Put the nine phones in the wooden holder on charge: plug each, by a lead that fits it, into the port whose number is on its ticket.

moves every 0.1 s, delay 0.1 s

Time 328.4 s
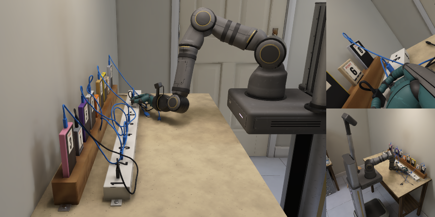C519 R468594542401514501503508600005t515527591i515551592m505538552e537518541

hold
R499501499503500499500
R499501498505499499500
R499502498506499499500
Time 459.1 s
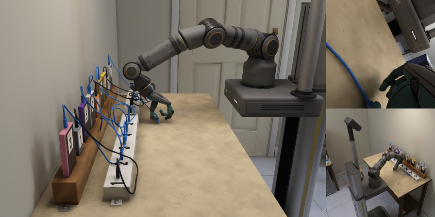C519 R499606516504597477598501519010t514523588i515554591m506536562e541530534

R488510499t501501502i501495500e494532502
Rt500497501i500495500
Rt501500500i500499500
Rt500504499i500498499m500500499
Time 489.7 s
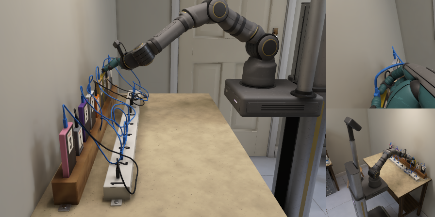C519 R442564541413549503502498600002t516528591i516548592m505537553e546508545

Re497502504
R498500501
R498500502500500501500
R497500502
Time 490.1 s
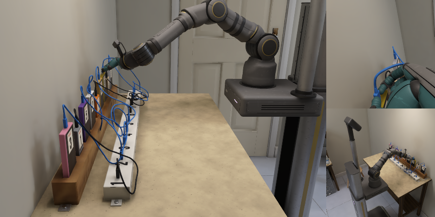C519 R442564541413549503502498600002t516528591i516548592m505537553e545508546

Re501502496
hold
R499500501
hold
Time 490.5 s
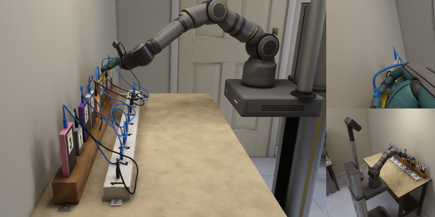C519 R441564541413549503502498600002t516528591i516548592m505537553e545509545

hold
R499501501501500500500t500511495i501490494
R500501500503499500500t501518490i503484489m500500501
R500502500504498500500t503523486i505480485
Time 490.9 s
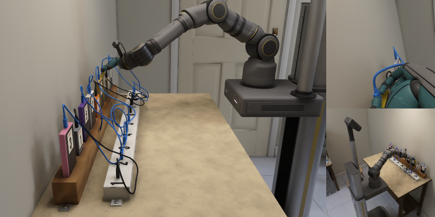C519 R441564541413549503502498600002t515528591i515548592m505537553e545509545

R500503500505498500500t503523485m500501500
hold
R499504501i505479484m500500499
R499504501501500500500
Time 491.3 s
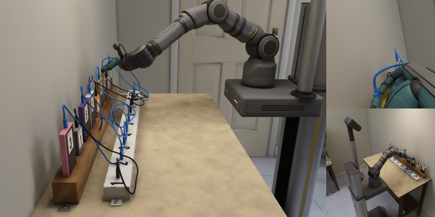C519 R441564541412548504501493600002t516528591i515548592m505538553e545509544

hold
R499503501
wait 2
R499503501501498499500
R499503501501496498500e502496498
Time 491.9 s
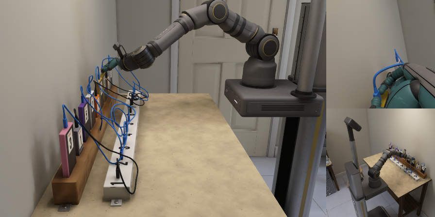C519 R441564541412548504501493600002t516528591i515548592m505538553e545509544

R498503501501494498500
R498504501500494498500
R498504501500496498500
hold
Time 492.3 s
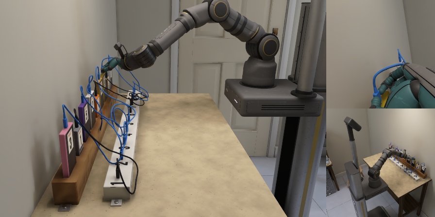C519 R441564541413549499495492600002t516528591i515548592m505538553e546507544

R499504501
hold
hold
hold
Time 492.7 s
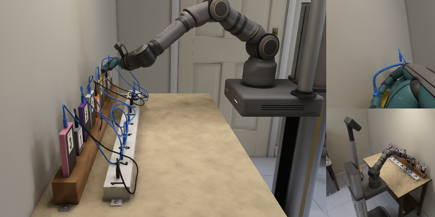C519 R441564541413550499494492599002t516528591i515548592m505538553e547507544

R499503501
hold
Re501501496
R499502501
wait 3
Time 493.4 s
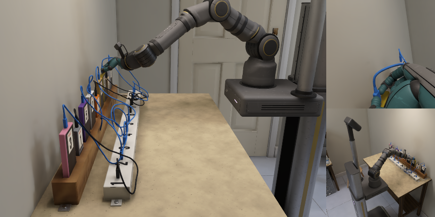C519 R441564541413550499494492599002t516528591i515548592m505538553e547507543

R499503501500499500500
R499504501500498500500
R500504501501497500500
R500505501501497500500
hold
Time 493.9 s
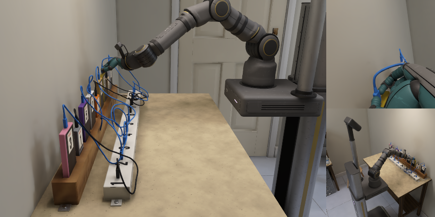C519 R441564541413550497492491599002t516528591i515548592m505538553e547506543

R499506500501499500500
hold
hold
R498506500501499499500
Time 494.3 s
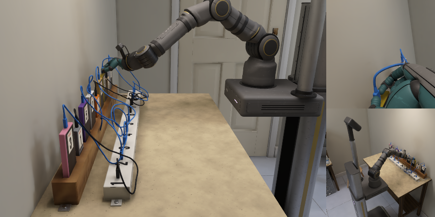C519 R441564541413549496490490599002t517528591i515548592m505538553e547506543

R498507500502499499500
hold
hold
hold
